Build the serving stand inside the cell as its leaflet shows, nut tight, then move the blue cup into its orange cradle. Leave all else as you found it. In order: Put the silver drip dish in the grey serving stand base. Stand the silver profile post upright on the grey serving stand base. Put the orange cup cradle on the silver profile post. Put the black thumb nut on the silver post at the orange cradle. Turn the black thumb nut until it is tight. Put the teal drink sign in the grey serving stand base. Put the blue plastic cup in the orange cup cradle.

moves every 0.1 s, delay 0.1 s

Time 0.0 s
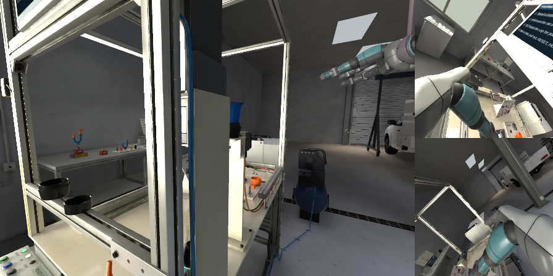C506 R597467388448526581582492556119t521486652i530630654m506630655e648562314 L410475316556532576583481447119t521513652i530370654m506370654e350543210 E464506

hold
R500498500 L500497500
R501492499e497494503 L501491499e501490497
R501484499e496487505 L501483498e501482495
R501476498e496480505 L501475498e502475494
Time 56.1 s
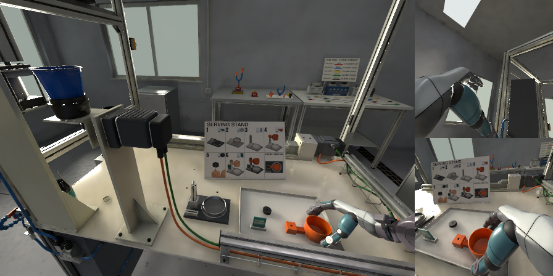C527 R596639351443582510517500599097t521500653i530617655m505617654e664570216 L351458292490526596568573488119t521514652i530370654m506370654e328559187 E510527

hold
hold
Rt500504500i500497500m500496500
Rt500505500i500495500m500495500
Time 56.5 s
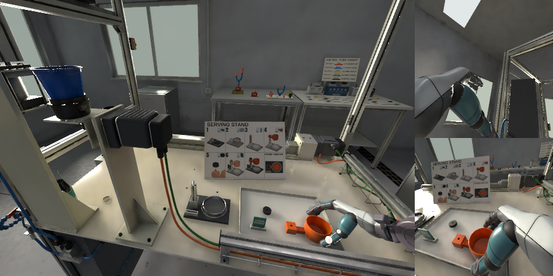C527 R596639351443582510517500599095t521501653i530616655m505616654e664570216 L351458292490526596568573488119t521514652i530370654m506370654e328559187 E510527

Rt500505500i500495500m500495500
Rt500505500i500495500m500495500
Rt500505500i500495500m500495500
Rt500505500i500495500m500495500
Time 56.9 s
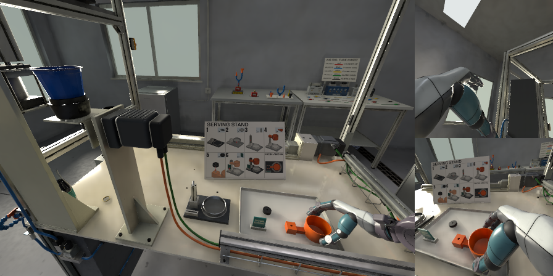C527 R596639351443582510517500599081t521507653i530609655m506609654e664570216 L351458292490526596568573488119t521514652i530370654m506370654e328559187 E510527

Rt500505500i500495500m500495500
Rt500505500i500495500m500495500
Rt500505500i500495500m500495500
Rt500499500i501500500m500495500
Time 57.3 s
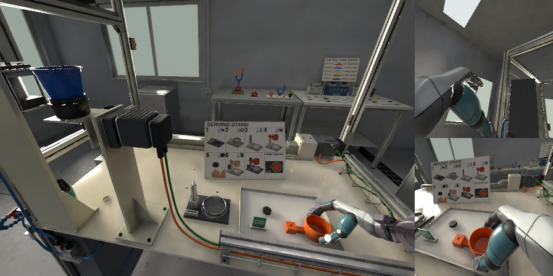C527 R596639351443582510517500599072t521511653i530604655m506603654e664570216 L351458292490526596568573488119t521514652i530370654m506370654e328559187 E510527

Rt500504500i500498500m500499500
Rt501514500i500492500m500498500
Rt501524498i500486499m500495499
Rt501525498i500484499m500493499
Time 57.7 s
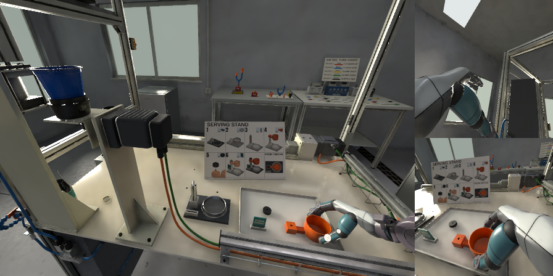C527 R596639351443582510517500599070t521513653i530603655m506603654e664570216 L351458292490526596568573488119t521514652i530370654m506370654e328559187 E510527

Rt501525497i500483499m500491499
hold
Ri499483498
hold
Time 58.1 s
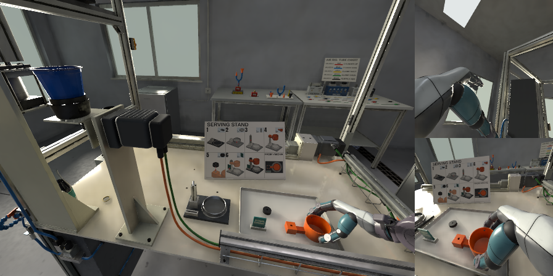C527 R596639351443582510517500599069t521513653i530603655m505602655e664570216 L351458292490526596568573488119t521514652i530370654m506370654e328559187 E510527

hold
R500493500
R499485500
R496473501
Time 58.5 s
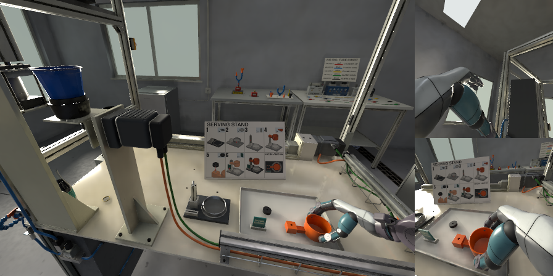C527 R596636351443582510517500598069t521513653i530603655m505602654e664569216 L351458292490526596568573488119t521514652i530370654m506370654e328559187 E510527

R490464502
R480458506
R470458509
R461464512e497502523
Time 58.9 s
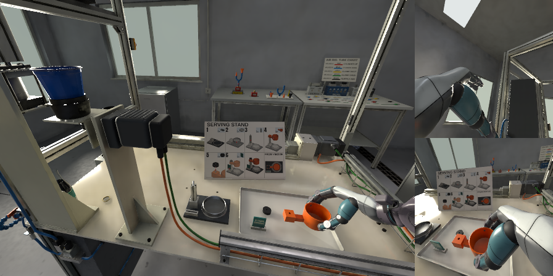C527 R589620354443582510518500598069t521513653i530603655m505602654e664568219 L351458292490526596568573488119t521514652i530370654m506370654e328559187 E510527

R456467514e494505531
R451473515e491509537
R449477515500501501500e489512538
R447479515e486513542
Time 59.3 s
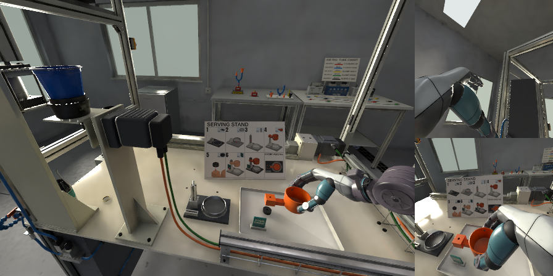C527 R569608359443582510518500598069t521513653i530603655m505602654e661570233 L351458292490526596568573488119t521514652i530370654m506370654e328558187 E510527

R447480515500501501500e483513544
R447481516500501501500e481512546
R447483516500501501500e477513547
R446488516e474512548
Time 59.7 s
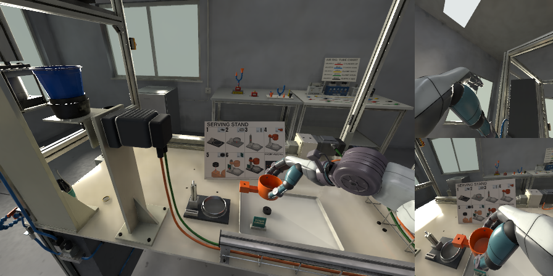C527 R547600366442581511520501598069t521513653i530603655m505602654e652576252 L351458292490526596568573488119t521514652i530370654m506370654e328558187 E510527

R445493516e471512547
R444499516e468513546
R445501516e465513545
R447503515500501500500e465512542
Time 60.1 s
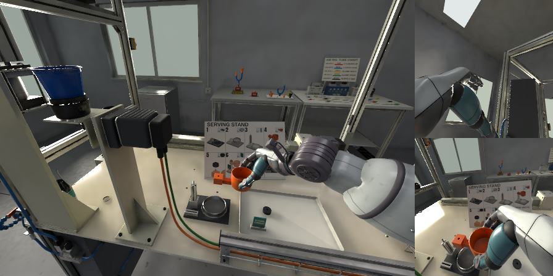C527 R524599373442581511520501598069t521513653i530603655m505602654e639581271 L351458292490526596568573488119t521514652i530370654m506370654e328558187 E510527

R451503514e466510537
R462501511
R475501507
R488501503
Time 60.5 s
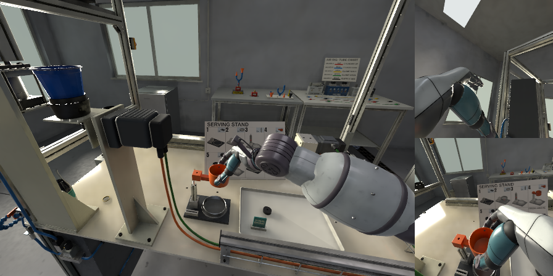C527 R508600378442581512521501598069t521513653i530603655m505602654e628584283 L351458292490526596568573488119t521514652i530370654m506370654e328558187 E510527

hold
hold
hold
R500502500
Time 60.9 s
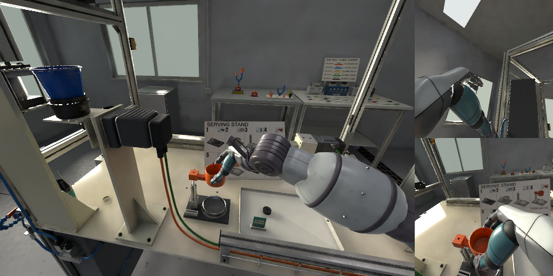C527 R507600378442581512521501598069t521513653i530603655m505602654e627585284 L351458292490526596568573488119t521514652i530370654m506370654e328558187 E510527

R500505500
R500508499500499501500
R500510499
R500510499
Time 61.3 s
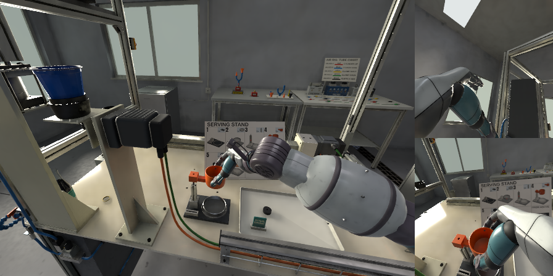C527 R507603378441580511520501598069t521513653i530603655m505602654e627586283 L351458292490526596568573488119t521514652i530370654m506370654e328559187 E510527

R500510500
R500507500
R500505500
hold
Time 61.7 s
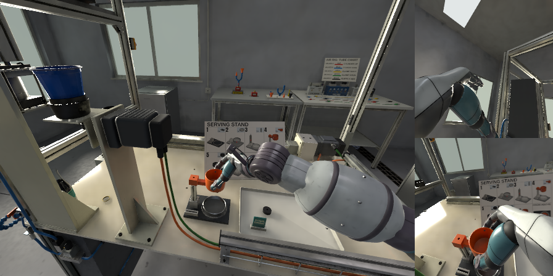C527 R507606378441580511520501598069t521513653i530603655m505602654e627588282 L351458292490526596568573488119t521514652i530370654m506370654e328559187 E510527

hold
hold
R499500500499500500500
hold
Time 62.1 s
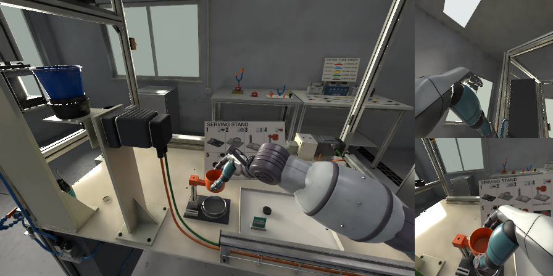C527 R507607378441580511520501598069t521513653i530603655m505602654e627588282 L351458292490526596568573488119t521514652i530370654m506370654e328559187 E510527

R499501500499501500500
R500502500
R500502499e501497501
R500502500
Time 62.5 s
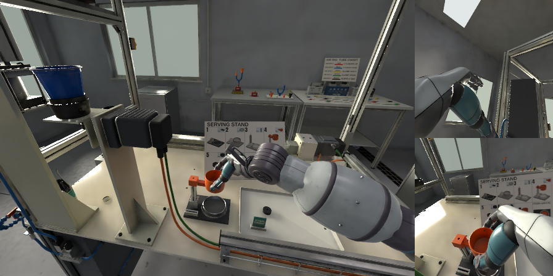C527 R506607378442580511521502598069t521513653i530603655m505602654e626588282 L351458292490526596568573488119t521514652i530370654m506370654e328558187 E510527

R500502500
R500503500
R500504500
R500503500
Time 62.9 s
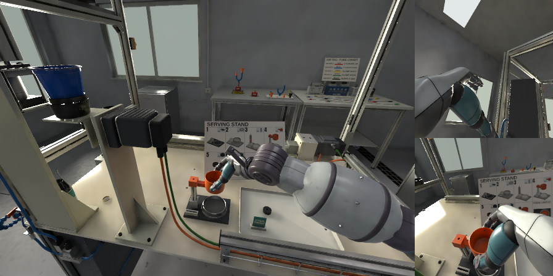C527 R506608378442580511521502598069t521513653i530603655m505602654e627588282 L351458292490526596568573488119t521514652i530370654m506370654e328558187 E510527

R500503500
R500503500
R501504500
R502504500
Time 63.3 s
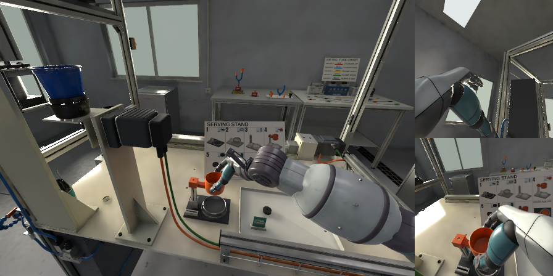C527 R506610378441580511521502598069t521513653i530603655m505602654e626589282 L351458292490526596568573488119t521514652i530370654m506370654e328558187 E510527

R502504500
R501505500
R500505500
R500505500
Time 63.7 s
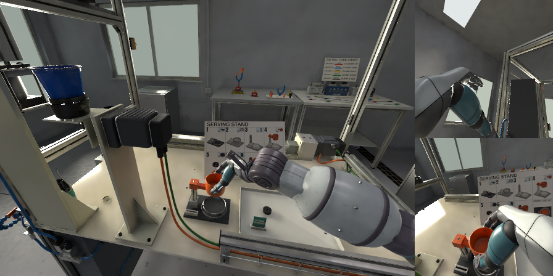C527 R507612378442580511521502598069t521513653i530603655m505602654e627590281 L351458292490526596568573488119t521514652i530370654m506370654e328558187 E510527

R500504500
R500504500
R500503500
R500502500
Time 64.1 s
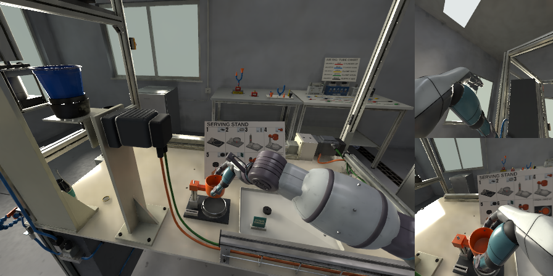C527 R507614378442580511521502598069t521513653i530603655m505602654e626591281 L351458292490526596568573488119t521514652i530370654m506370654e328558187 E510527

R500501500
hold
hold
hold
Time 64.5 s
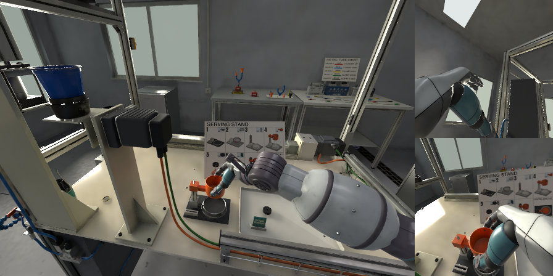C527 R507614378442580511521502598069t521513653i530603655m505602654e626591281 L351458292490526596568573488119t521514652i530370654m506370654e328558187 E510527

Rt501513499i500492499m500496499
Rt501500500i500499500m500499500
Rt500499500i500501500m500501500
hold
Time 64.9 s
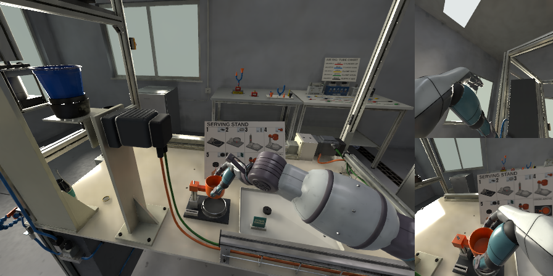C527 R507614378442580511521502598072t521511653i530604654m505603654e626591281 L351458292490526596568573488119t521514652i530370654m506370654e328558187 E510527

Rt499500500i500501500m500501500
Ri500501500m500502500
Rt500496500i500505500m500506500
Rt501492500i500509500m500509500
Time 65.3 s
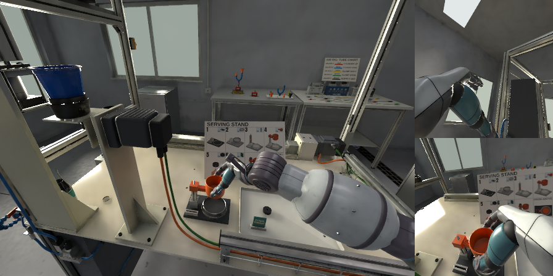C527 R507614378441580511521502598076t520509653i530606654m505606654e626591281 L351458292490526596568573488119t521514652i530370654m506370654e328558187 E510527

Rt501490500i500510500m501510500
Rm501507500
hold
hold
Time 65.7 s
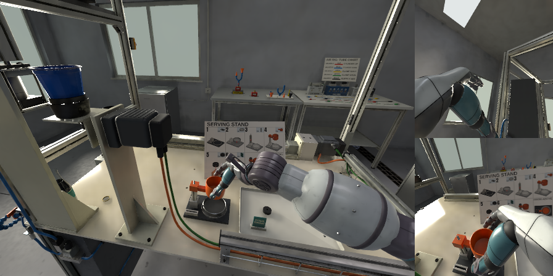C527 R507614378441580511521502598096t521500653i530616655m506616655e626591281 L351458292490526596568573488119t521514652i530370654m506370654e328558187 E510527

hold
hold
R504495499
R509489499500499499500
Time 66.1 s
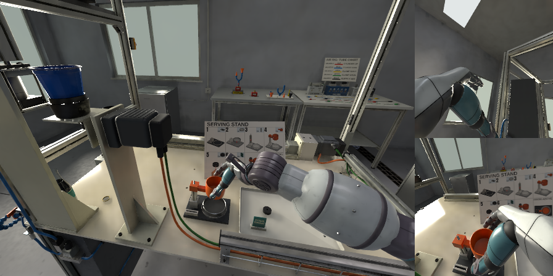C527 R507613378441580511521502598096t521499653i530616655m506616655e627591280 L351458292490526596568573488119t521514652i530370654m506370654e328558187 E510527

R516483498501497498500
R521482497502493497500
R526488498503487495500e522477487
R529495499505481493500
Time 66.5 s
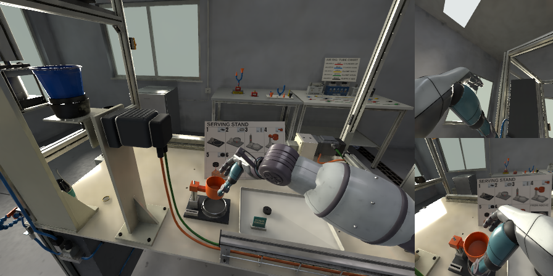C527 R516607377445583507511499599096t521499653i530616655m506616655e633584277 L351458292490526596568573488119t521514652i530370654m506370654e328558187 E510527

R530503500506476491500
R530508501507473490500
R529510501507472490500
R529510500507472490500
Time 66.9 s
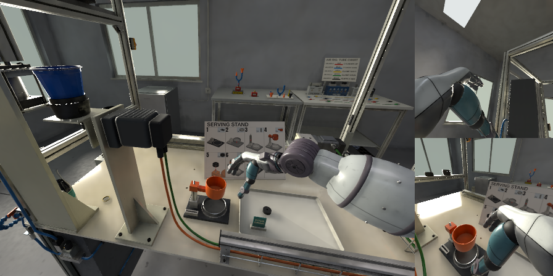C527 R528610376457590497474491596096t521499653i530616655m506616655e640577272 L351458292490526596568573488119t521514652i530370654m506370654e328558187 E510527

R529510500507473489500
R529509500507473489500
R528510499507472489500e500496502
R528511499507472489500e498497504
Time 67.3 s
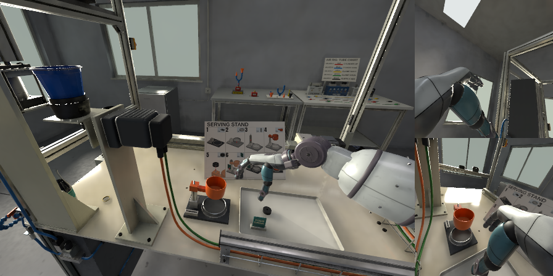C527 R541614375474596493437489577096t521499653i530616655m506616655e641574271 L351458292490526596568573488119t521514652i530370654m506370654e328558187 E510527

R528511499507472489500e497498505
R527510499506473489500
R526510498506474489500
R524510498506476490500
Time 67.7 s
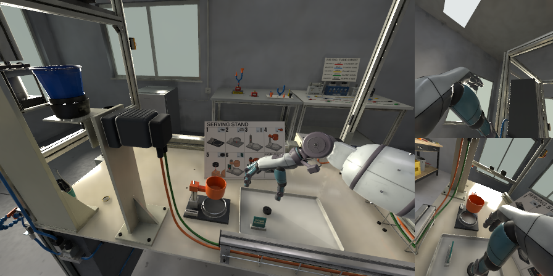C527 R553618375491600496412494546096t521499653i530616655m506616655e640574273 L351458292490526596568573488119t521514652i530370654m506370654e328558187 E510527

R519508498504481492500
R513505499502487495500
R506503500501494497500
hold
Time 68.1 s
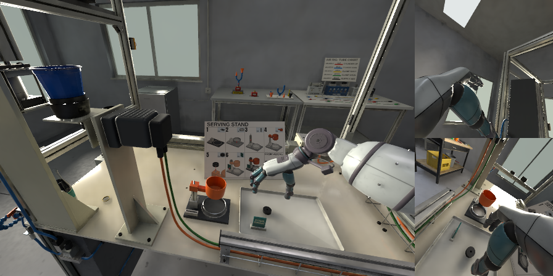C527 R560621375499600500404499527096t521499653i530616655m506616655e639574274 L351458292490526596568573488119t521514652i530370654m506370654e328558187 E510527

hold
hold
hold
Rt500498500i499502500m500493499
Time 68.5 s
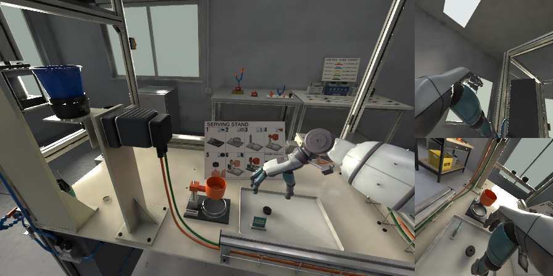C527 R559621375500600500404500528096t521499653i530616655m506616655e639574274 L351458292490526596568573488119t521514652i530370654m506370654e328558187 E510527

Rt500495500i496507500m500468489
Rt500490499i494509499m501450468
Rt500490499i493508499m502452452
Rt500493499i495506499m502473454
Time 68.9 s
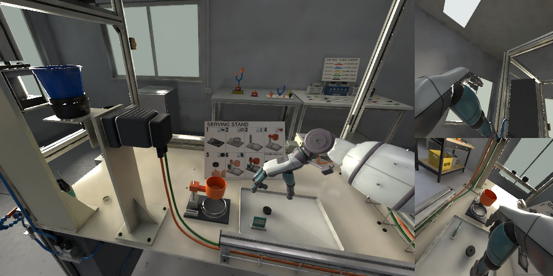C527 R559621375500600500404500528085t521489652i524626654m507564622e639574274 L351458292490526596568573488119t521514652i530370654m506370654e328558187 E510527

Ri498503499
Rt500499500
Rm500499496
Rt500501500i500498500
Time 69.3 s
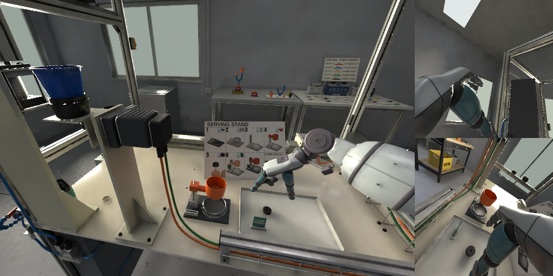C527 R559621375500600500404500528084t521486652i522626654m508555594e639574274 L351458292490526596568573488119t521514652i530370654m506370654e328558187 E510527

R500503500t500505502i499496501
R500507500t500508501i499494500
R500514499t500510501i500494499e499503500
R500519499t500510500i500494499e499504500
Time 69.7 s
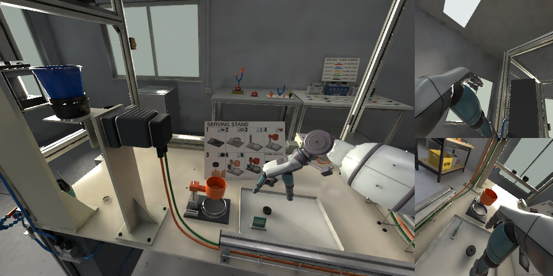C527 R559624375500600500404500528070t521495653i521616656m508554593e639575274 L351458292490526596568573488119t521514652i530370654m506370654e328558187 E510527

R499523499t500510500i500496498
R499524500t500510500i500495499
R499524500t500510500i500493500
R500523500t500511500i500490500
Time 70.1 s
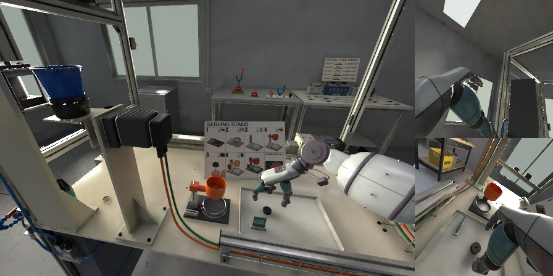C527 R559633374500600500404500528053t521508653i521608655m508554593e638579274 L351458292490526596568573488119t521514652i530370654m506370654e328558187 E510527

R500523499t500510500i500489500
R500520500t500509500i500490500
R500517500t500504500i500495500m500500499
R500511500t500498500i500499500m501500500
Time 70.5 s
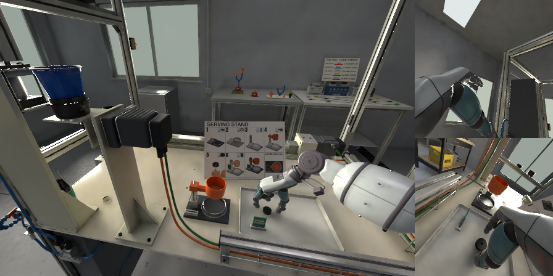C527 R559642374500600500404500527036t521519653i521597655m508554593e637583273 L351458292490526596568573488119t521514652i530370654m506370654e328558187 E510527

Rt500499500i500499500m500500501e500498501
Rt500501500i500497500m500500501
Rt500512499i501488499m500500497
Rt500501500i500499500m500501500
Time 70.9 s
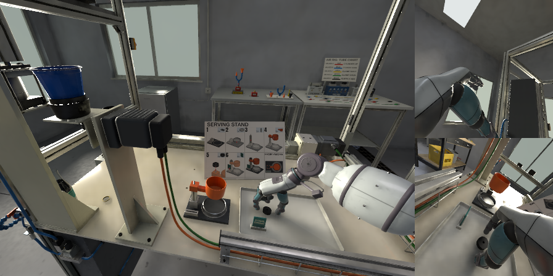C527 R559643374500600500404500527032t521520653i522592655m509554592e637583273 L351458292490526596568573488119t521514652i530370654m506370654e328559187 E510527

Rt500502500i500502500m500500501
Rt500502500i500501500
R500500500i500495500
Rt500505500i500495500
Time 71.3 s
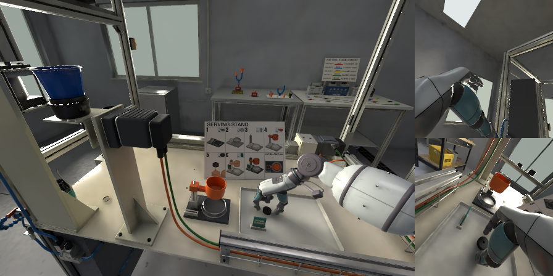C527 R559643374500600500404500527028t521524653i522591655m509554593e637583273 L351458292490526596568573488119t521514652i530370654m506370654e328559187 E510527

Rt500504500i500496500
Rt500504500i501495500
Rt500504500
Rt500504500i501496500
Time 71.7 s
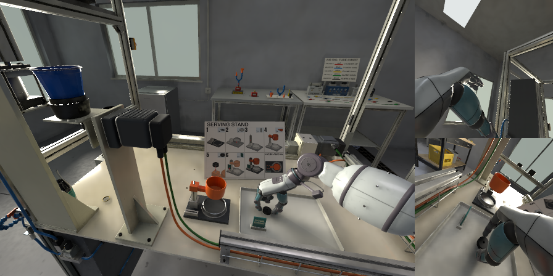C527 R559643374500600500404500527020t522529653i523585655m509554593e637583273 L351458292490526596568573488119t521514652i530370654m506370654e328559187 E510527

Rt500504500i500496500
Rt500504500i500496500
Rt500501500i500499500
Rt500506499i501495499m500500498
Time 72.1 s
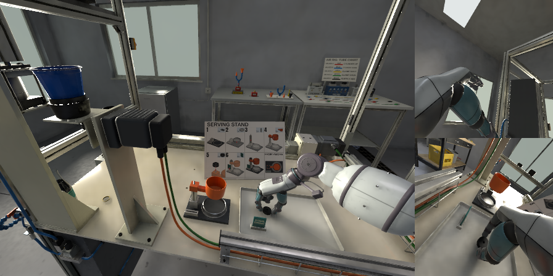C527 R559643374500600500404500527017t522532654i523583655m509554593e637583273 L351458292490526596568573488119t521514652i530370654m506370654e328559187 E510527

Rt500510497i501490497m500499496
Rt500511497i501489497
Rt501512497i501488497m500500496
Rm500500496
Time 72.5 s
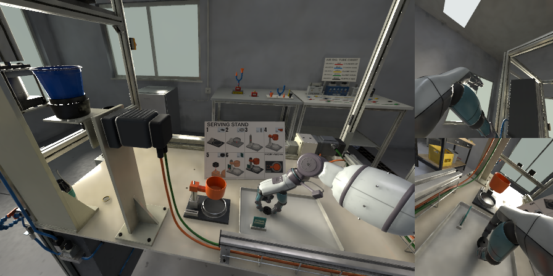C527 R559643374500600500404500527014t521533653i523581654m509553589e637583273 L351458292490526596568573488119t521514652i530370654m506370654e328559187 E510527

Rm500500496
Rm500500496
hold
R500499500m500500496
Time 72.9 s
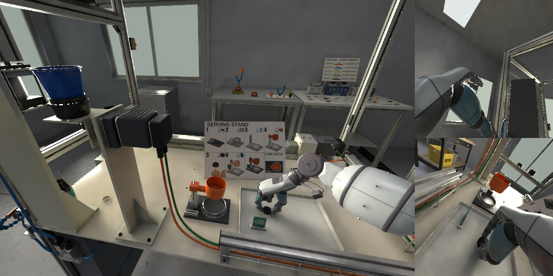C527 R559643374500600500404500527014t521533653i523581654m509554584e637583273 L351458292490526596568573488119t521514652i530370654m506370654e328559187 E510527

R500494500
R500487500m500501497
R498476501
R494467501
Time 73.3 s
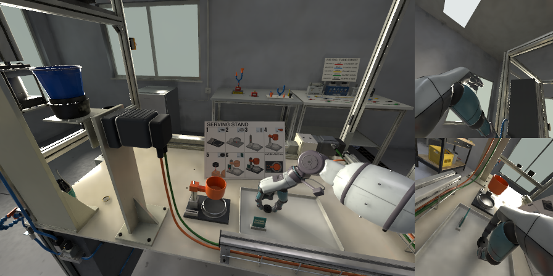C527 R559638374500600500404500528015t521533653i523581654m509555580e638581273 L351458292490526596568573488119t521514652i530370654m506370654e328559187 E510527

R487460501500499500500m500501498
R480457502e496482514
R474457503499496500500e491481519
R470458503499492500500e485482524
